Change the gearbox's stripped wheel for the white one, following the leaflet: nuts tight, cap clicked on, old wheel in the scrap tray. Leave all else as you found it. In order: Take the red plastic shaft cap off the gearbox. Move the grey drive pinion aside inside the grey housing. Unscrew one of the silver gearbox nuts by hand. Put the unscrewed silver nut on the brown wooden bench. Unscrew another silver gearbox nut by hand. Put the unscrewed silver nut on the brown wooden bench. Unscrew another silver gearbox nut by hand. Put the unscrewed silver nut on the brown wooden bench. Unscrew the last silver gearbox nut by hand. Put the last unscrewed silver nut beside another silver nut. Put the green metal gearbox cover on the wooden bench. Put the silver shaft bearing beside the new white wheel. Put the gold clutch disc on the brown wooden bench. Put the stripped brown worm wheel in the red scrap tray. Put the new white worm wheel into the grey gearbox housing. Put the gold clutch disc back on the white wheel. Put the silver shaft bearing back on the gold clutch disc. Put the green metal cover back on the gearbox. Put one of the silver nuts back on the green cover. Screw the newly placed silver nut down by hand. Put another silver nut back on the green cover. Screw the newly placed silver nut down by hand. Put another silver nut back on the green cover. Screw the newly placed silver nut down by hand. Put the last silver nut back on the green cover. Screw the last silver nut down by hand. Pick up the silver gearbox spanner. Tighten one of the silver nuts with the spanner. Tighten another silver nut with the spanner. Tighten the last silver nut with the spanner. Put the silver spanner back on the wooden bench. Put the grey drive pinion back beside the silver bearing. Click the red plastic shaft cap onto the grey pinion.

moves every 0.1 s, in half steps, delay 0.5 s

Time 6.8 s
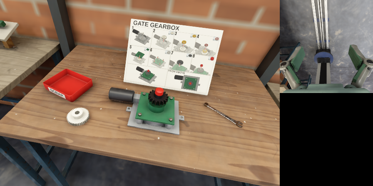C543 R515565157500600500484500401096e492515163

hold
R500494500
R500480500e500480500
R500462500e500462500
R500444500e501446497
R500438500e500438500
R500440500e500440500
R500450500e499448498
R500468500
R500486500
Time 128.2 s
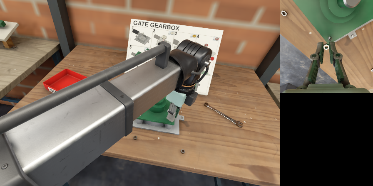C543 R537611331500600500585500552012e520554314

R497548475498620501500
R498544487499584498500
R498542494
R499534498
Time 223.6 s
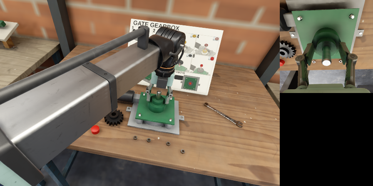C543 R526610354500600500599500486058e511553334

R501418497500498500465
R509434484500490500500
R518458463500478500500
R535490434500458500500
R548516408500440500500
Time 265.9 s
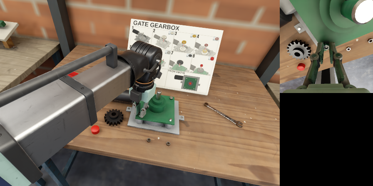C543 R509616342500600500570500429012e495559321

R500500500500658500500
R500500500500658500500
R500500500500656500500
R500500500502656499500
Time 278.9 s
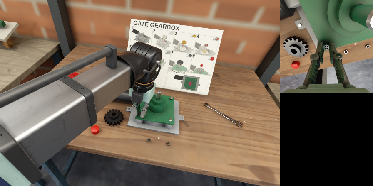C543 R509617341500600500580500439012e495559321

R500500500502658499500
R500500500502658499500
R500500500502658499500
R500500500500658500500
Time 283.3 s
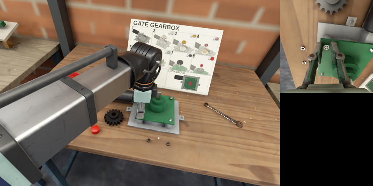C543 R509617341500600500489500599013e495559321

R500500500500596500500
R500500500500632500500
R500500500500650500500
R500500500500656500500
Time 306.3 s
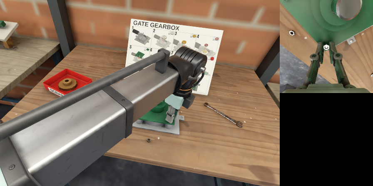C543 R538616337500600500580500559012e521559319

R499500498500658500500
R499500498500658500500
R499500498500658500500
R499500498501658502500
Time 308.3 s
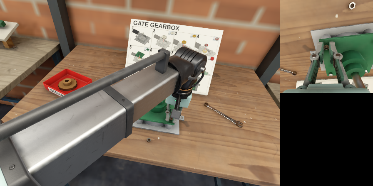C543 R538616337500600500404500529017e521559319

R500500500500384500500
R500500500500356500500
R500500500500346500500
R500500500500344500500
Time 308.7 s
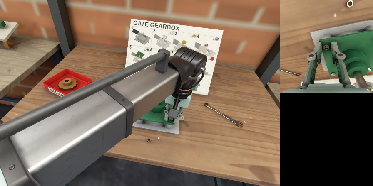C543 R538616337500600500404500528022e521559319

R500500500500342500500
R500500500500342500500
R500500500500342500500
R500500500500342500500
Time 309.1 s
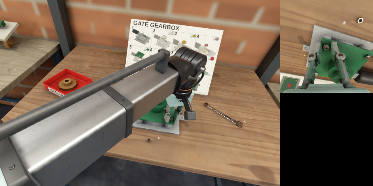C543 R538616337500600500413500451022e521559319

R500500500500342500500
R500500500500342500500
R500500500500342500500
R500500500500342500500
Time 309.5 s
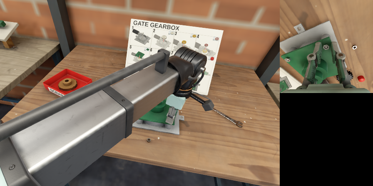C543 R538616337500600500471500404022e521559319

R500500500500342500500
R500500500500342500500
R500500500499342498500
R500500500499342498500
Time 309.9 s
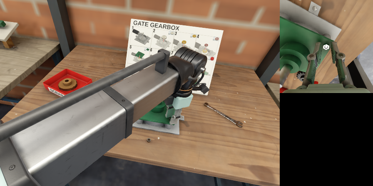C543 R538616337500600500564500423022e521559319

R500500500500342500500
R500500500500342500500
R500500500500342500500
R500500500500342500500
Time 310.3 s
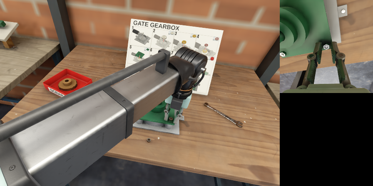C543 R538616337500600500599500488022e521559319

R500500500500342500500
R500500500500342500500
R500500500500368500500
R500500500500414500500
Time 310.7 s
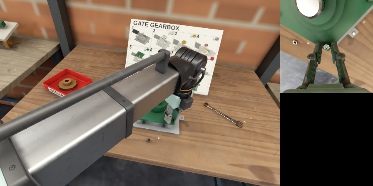C543 R538616337500600500573500568022e521559319

hold
hold
hold
hold
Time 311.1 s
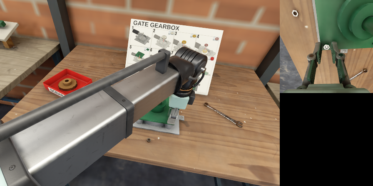C543 R538616337500600500497500600022e521559319

R500500500500500500479
hold
hold
hold
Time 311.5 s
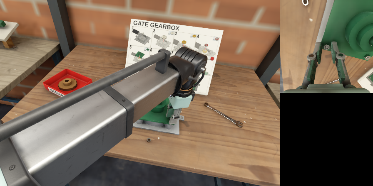C543 R538616337500600500479500598022e521559319

hold
hold
R500500500500508500500
R500500500500548500500
R500500500500594500500
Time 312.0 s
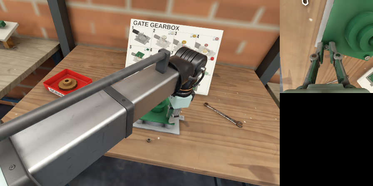C543 R538616337500600500479500598013e521559319

R500500500500632500500
R500500500500650500500
R500500500500656500500
R499500498500658500500
R499500498500658500500
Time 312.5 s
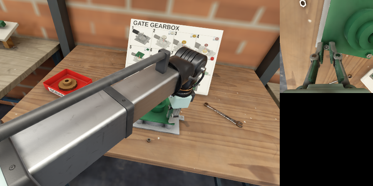C543 R538616337500600500499500600012e521559319

R500500500500658500500
R500500500498658501500
R500500500498658501500
R499500498500658500500
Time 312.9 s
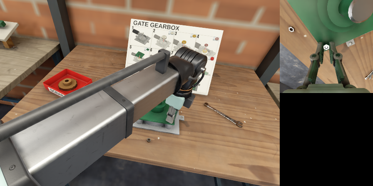C543 R538617337500600500581500559012e521559319

R499500498500658500500
R499500498500658500500
R499500498500658500500
R499500498500658500500
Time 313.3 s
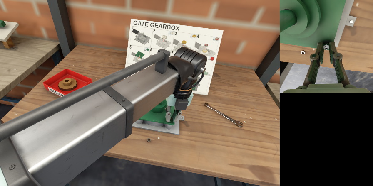C543 R538617337500600500597500476012e521559319

R499500498500658500500
R499500498500658500500
R499500498500658500500
R499500498500658500500
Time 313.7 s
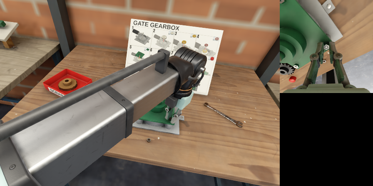C543 R538617337500600500554500416012e521559319

R499502498500658500500
R499502498500658500500
R499502498500658500500
R499502498500658500500
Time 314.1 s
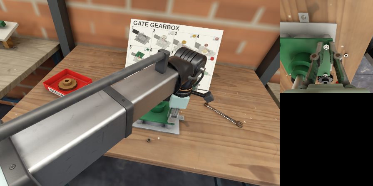C543 R538617337500600500460500408012e521559319

R499502498500650500500
R500500500500610500500
R499500498500564500510
R500500500500526500509
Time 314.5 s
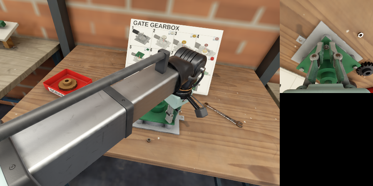C543 R538617337500600500408500461012e521559319

hold
R500500500
R500500500500492500500
R500500500500452500500
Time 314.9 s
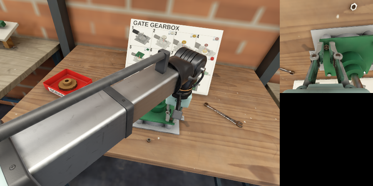C543 R538617337500600500404500529013e521559319

R500500500500404500500
R500500500500368500500
R500500500500350500500
R500500500500344500500
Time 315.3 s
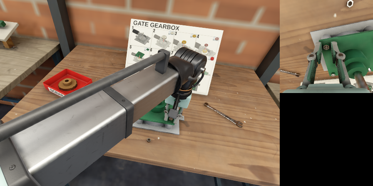C543 R538617337500600500405500530022e521559319

R500500500500342500500
R500500500500342500500
R500500500500342500500
R500500500500342500500
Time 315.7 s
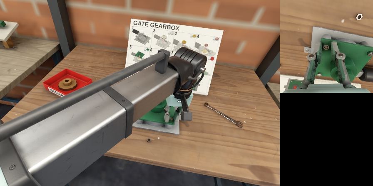C543 R538617337500600500408500460022e521559319

R500500500500342500500
R500500500500342500500
R500500500500342500500
R500500500500342500500
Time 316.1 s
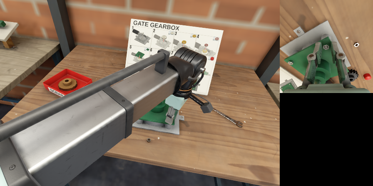C543 R538617337500600500461500408022e521559319

R500500500500342500500
R500500500500342500500
R500500500500342500500
R500500500499342498500
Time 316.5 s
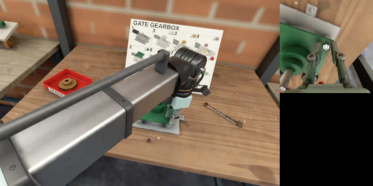C543 R538617337500600500545500411022e521559319

R500500500499342498500
R500500500500342500500
R500500500500342500500
R500500500500342500500
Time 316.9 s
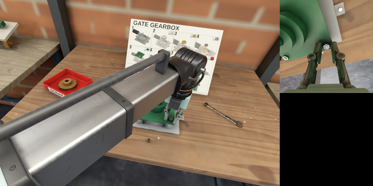C543 R538617337500600500599500488022e521559319

R500500500500342500500
R500500500500342500500
R500500500500350500479
R500500500500390500500
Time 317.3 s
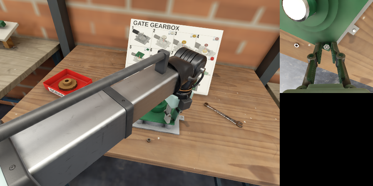C543 R538617337500600500573500568022e521559319

hold
R500500500500474500500
R500500500500500500500
R500500500500546500500
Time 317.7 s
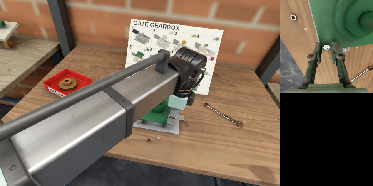C543 R538617337500600500497500600020e521559319

R500500500500596500500
R500500500500632500500
R500500500500650500500
R500502500500654500500
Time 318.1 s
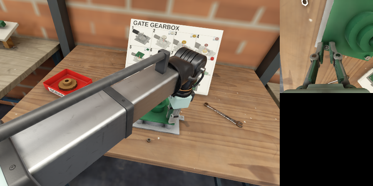C543 R538617337500600500481500598013e521559319

R500502500500658500500
R500502500500658500500
R499502498500658500500
R499502498500658500500
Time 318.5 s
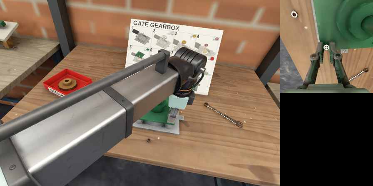C543 R538617337500600500548500588012e521559319

R499502498500658500500
R499502498500658500500
R499502498500658500500
R499502498501658502500
